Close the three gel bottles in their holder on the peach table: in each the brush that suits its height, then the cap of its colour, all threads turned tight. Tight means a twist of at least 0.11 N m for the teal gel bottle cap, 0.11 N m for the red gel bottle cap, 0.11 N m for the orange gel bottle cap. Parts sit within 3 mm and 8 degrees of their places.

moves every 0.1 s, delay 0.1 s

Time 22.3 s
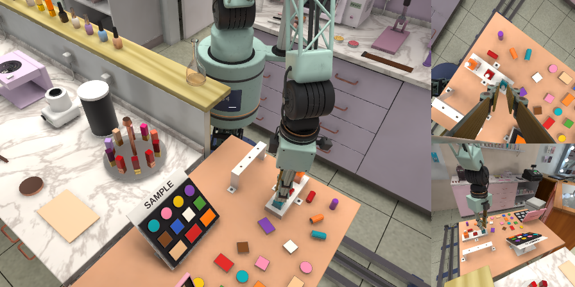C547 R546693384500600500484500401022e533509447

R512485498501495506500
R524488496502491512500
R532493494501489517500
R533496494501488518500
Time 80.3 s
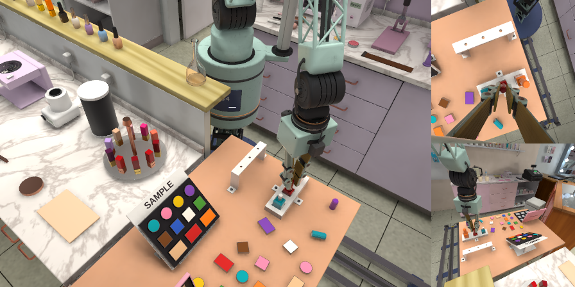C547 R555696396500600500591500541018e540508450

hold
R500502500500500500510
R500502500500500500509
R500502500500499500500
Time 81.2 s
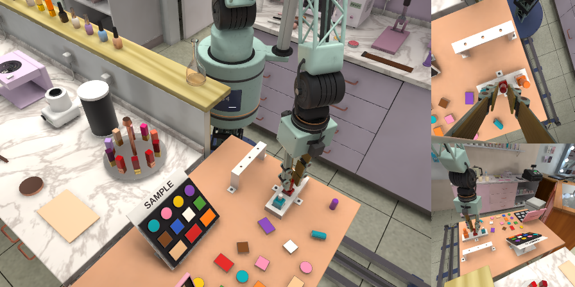C547 R555697396500600500591500542027e540508450

R500500500500465500500
R500499500500457500500
R500499500500457500500
R500500500500457500500
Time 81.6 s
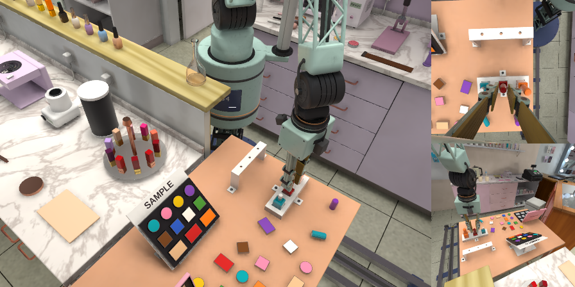C547 R555696396500600500562500579027e540508450

R500501500500457500500
R500500500500457500500
R500500500500457500500
R500500500500457500500
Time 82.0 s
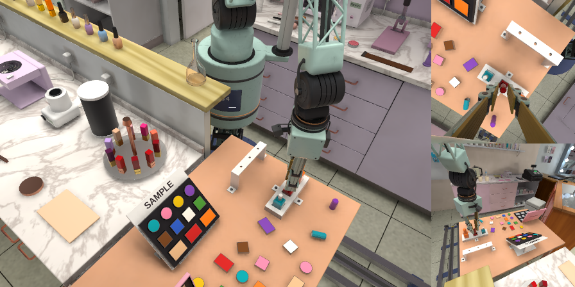C547 R555696396500600500504500600027e540508450

R500500500500457500500
R500499500500457500500
R500499500500457500500
R500500500500457500500
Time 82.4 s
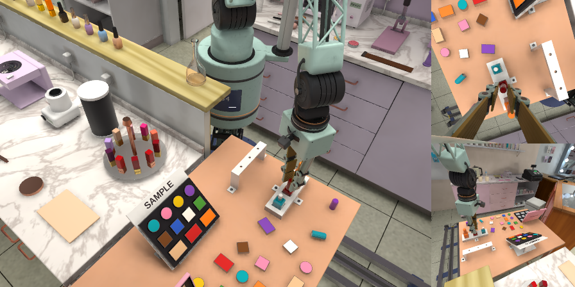C547 R555696396500600500444500583027e539508450

R500500500500457500500
R500500500500457500500
R500500500500457500500
R500500500500457500500
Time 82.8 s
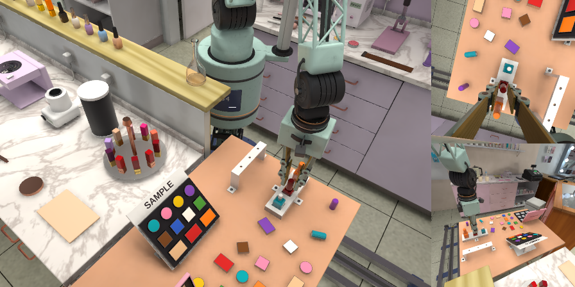C547 R555696396500600500406500534027e539508450

R500500500500457500500
R500500500500457500500
R500500500500457500500
R500500500499457500500
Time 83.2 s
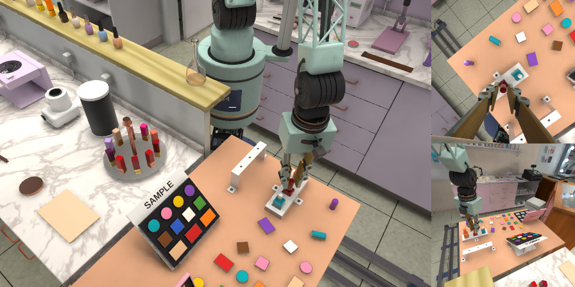C547 R555696396500600500404500472027e539508450

R500500500499457500500
R500500500500457500500
R500500500500457501500
R500500500500457501500
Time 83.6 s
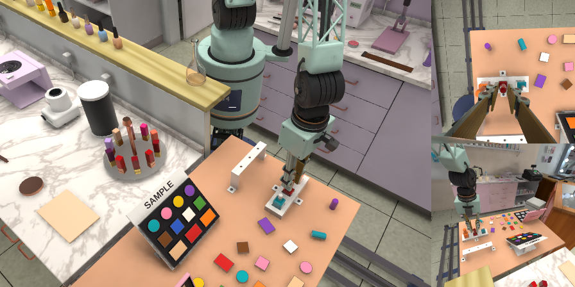C547 R555696396500600500439500421027e540508450

R500499501500457500500
R499500500500457500500
R499500500500457500500
R500500500500457500500
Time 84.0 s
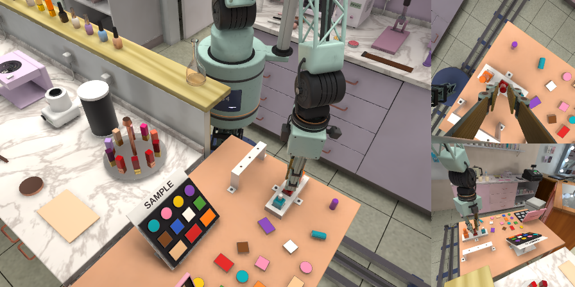C547 R555696396500600500497500400027e540508450

R500500500500458500500
R500500500500458500500
R500500500500457500500
R500500500500457500500
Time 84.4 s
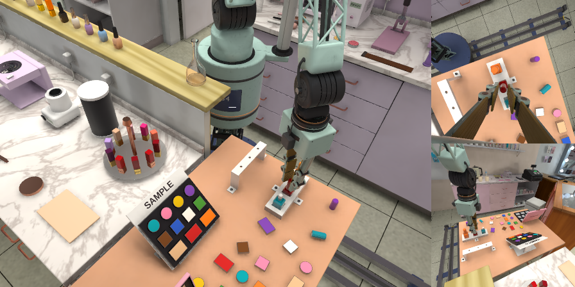C547 R555696396500600500556500417027e539508450

R500500500500457500500
R500500500500457500500
R500500500500457500500
R500499500500457500500
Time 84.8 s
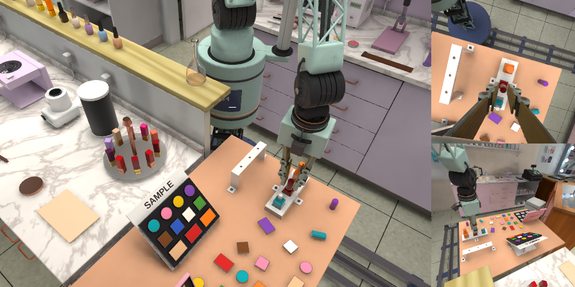C547 R555696396500600500594500466027e539508450

R500499500500460500500
R500500500500474500500
hold
hold
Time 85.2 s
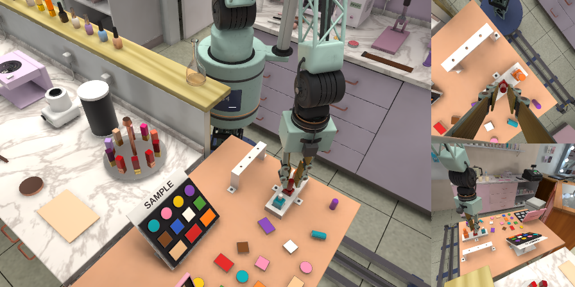C547 R555696396500600500599500512027e539508450

hold
R500500500500500500487
hold
hold
hold
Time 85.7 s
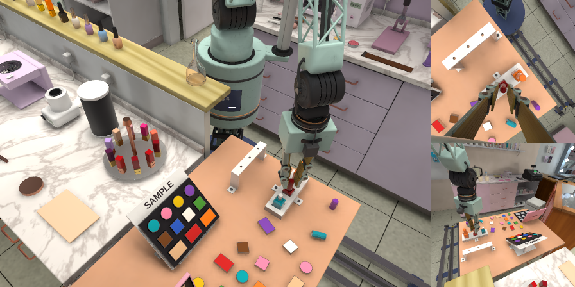C547 R555696396500600500599500512018e539508450

hold
hold
hold
hold
R500500500500518500500
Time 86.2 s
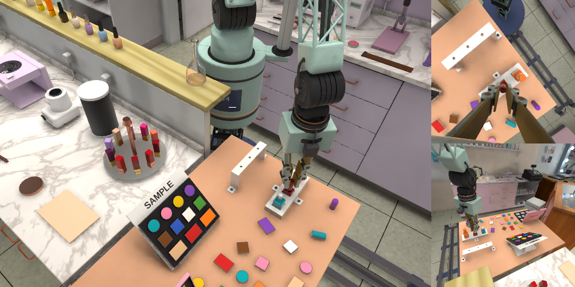C547 R555696396500600500599500512018e539508450

R500500500500535500500
R500501500500543500500
R500501500500543500500
R500502500500543500500
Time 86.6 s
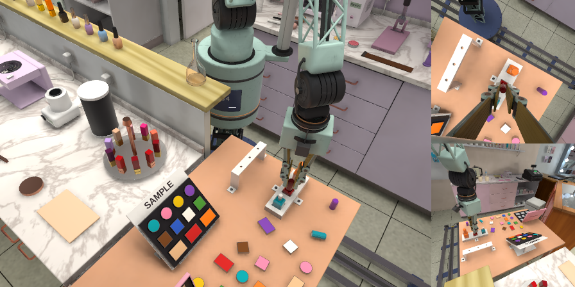C547 R555696396500600500590500457018e540508450

R500502500500543500500
R500502500500543500500
R500502500500543500500
R500502500500543500500
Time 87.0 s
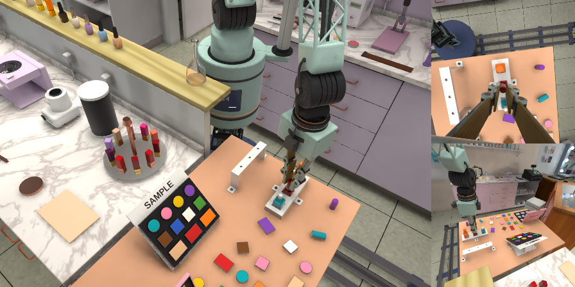C547 R555696396500600500548500412018e540508450

R500502500500543500500
R500502500500543500500
R500502500500543500500
R500502500500543500500
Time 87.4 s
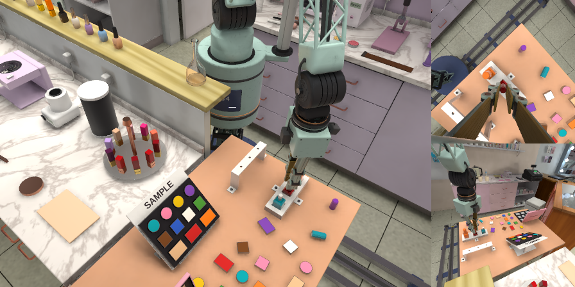C547 R555696396500600500487500401018e540508450

R500502500500543499500
R500502500500543499500
R500502500500543500500
R500502500500543501500
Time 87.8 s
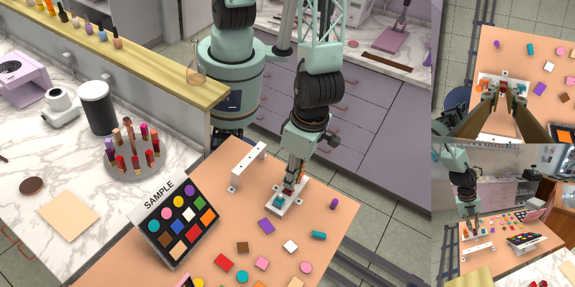C547 R555696396500600500431500427018e540508450

R500502500500543500500
R500502500500543499500
R500502500500543500500
R500502500500543500500
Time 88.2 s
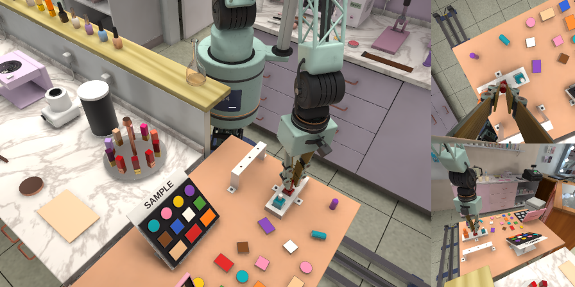C547 R555696396500600500402500482018e540508450

R500502500500543500500
R500502500500543499500
R500502500500543500500
R500502500500542500500
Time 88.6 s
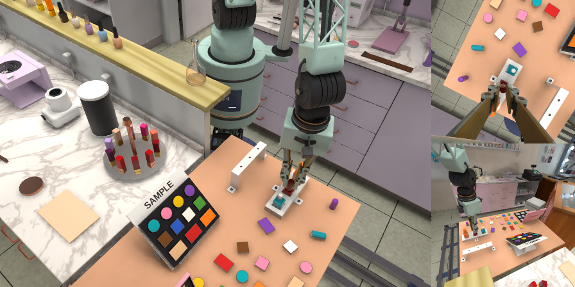C547 R555696396500600500410500543018e540508450

R500502500500543500500
R500502500500543500500
R500502500500543499500
R500502500500543500500
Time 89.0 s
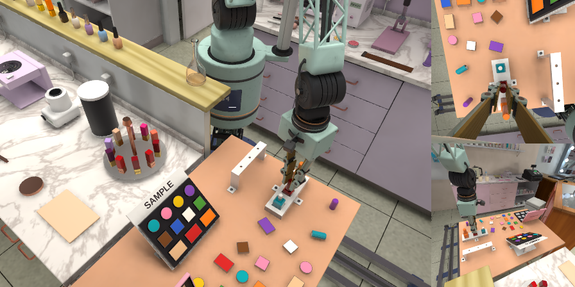C547 R555697396500600500452500588018e540508450

R500502500499543500500
R500502500500543500500
R500502500500543499500
R500502500500543500500
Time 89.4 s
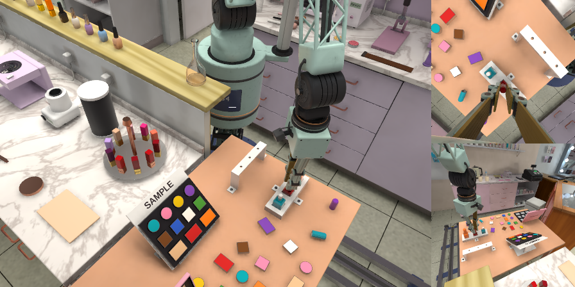C547 R555697396500600500513500599018e540508450

R500502500500543500500
R500502500500543500500
R500502500499543500500
R500502500500543500500
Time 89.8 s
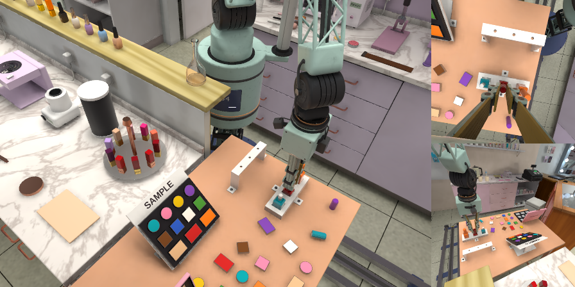C547 R555697396499600500569501573018e540508450

R500502500500540499500
R500502500500526500500
hold
hold
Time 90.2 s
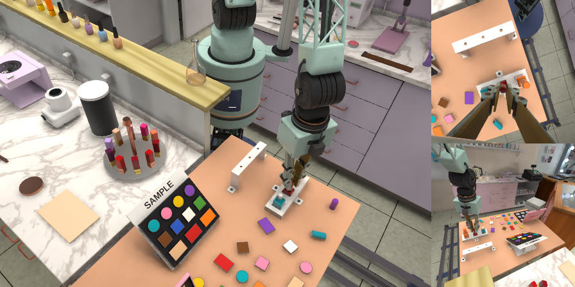C547 R555697396499600500591501541018e540508450

hold
R500502500500500500510
R500501500500500499509
hold
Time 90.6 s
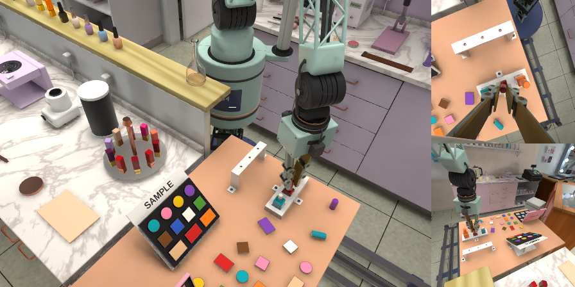C547 R555697396500600500591500541021e540508450

R500501500500499500500
hold
hold
hold
hold
